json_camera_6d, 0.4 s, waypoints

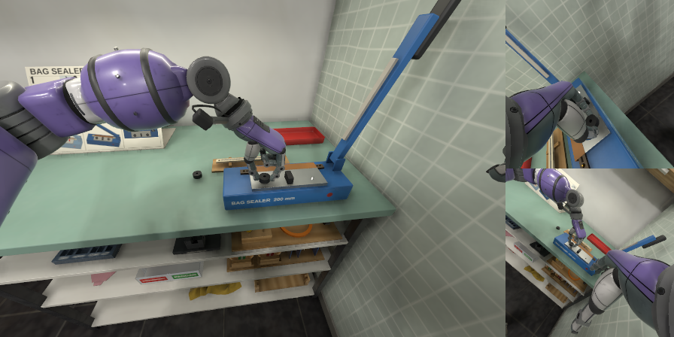R 217 33 84, 0 80 60, -26 -58 77, 96, tips 15 -12 123, 21 106 124, 4 106 125, -13 107 122. L 28 17 392, -1 80 60, -100 -2 0, 11, tips 14 -28 124, 16 -64 125, 6 -44 73, -10 -40 65. Base. Head 22 37. Camera 338, 0 -80 -61
{"right": {"position": [0.217, 0.033, 0.084], "rotation": [-0.966, 0.159, -0.205, -0.259, -0.581, 0.772], "gripper": 0.096, "thumb": [0.015, -0.012, 0.123], "index": [0.021, 0.106, 0.124], "middle": [0.004, 0.106, 0.125], "ring": [-0.013, 0.107, 0.122]}, "left": {"position": [0.028, 0.017, 0.392], "rotation": [-0.014, 0.604, -0.797, -1.000, -0.017, 0.005], "gripper": 0.011, "thumb": [0.014, -0.028, 0.124], "index": [0.016, -0.064, 0.125], "middle": [0.006, -0.044, 0.073], "ring": [-0.010, -0.040, 0.065]}, "base": [0.000, 0.000, 0.000], "head": [0.380, 0.651]}

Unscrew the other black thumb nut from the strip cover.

{"right": {"position": [0.217, 0.033, 0.084], "rotation": [-0.966, 0.159, -0.205, -0.259, -0.581, 0.772], "gripper": 0.096, "thumb": [0.015, -0.012, 0.123], "index": [0.021, 0.106, 0.124], "middle": [0.004, 0.106, 0.125], "ring": [-0.013, 0.107, 0.122]}, "left": {"position": [0.028, 0.017, 0.392], "rotation": [0.706, 0.432, -0.561, -0.708, 0.424, -0.565], "gripper": 0.000, "thumb": [0.017, -0.041, 0.121], "index": [0.017, -0.051, 0.121], "middle": [0.006, -0.044, 0.068], "ring": [-0.010, -0.040, 0.060]}, "base": [0.000, 0.000, 0.000], "head": [0.380, 0.651]}
